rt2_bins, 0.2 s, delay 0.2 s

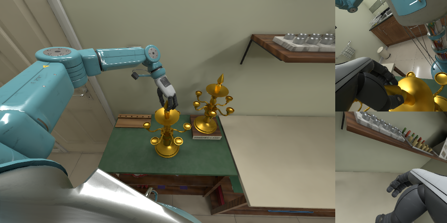R 453 -332 584, 6 12 -99, 91 -41 0, 52, tips 15 13 124, 24 80 125, 6 80 125. L 467 217 383, 0 -1 -100, 31 95 0, 22, tips 18 -28 124, 24 -64 125, 6 -66 125. Base. Camera 90 35 781, 63 30 -72, 43 -90 0

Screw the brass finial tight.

0 128 128 128 128 128 128 116 128 128 128 128 128 128 128 128 128 128 128 128 128 128 128 181 128 130 128 128 126 128 128 127 128 128 128 128
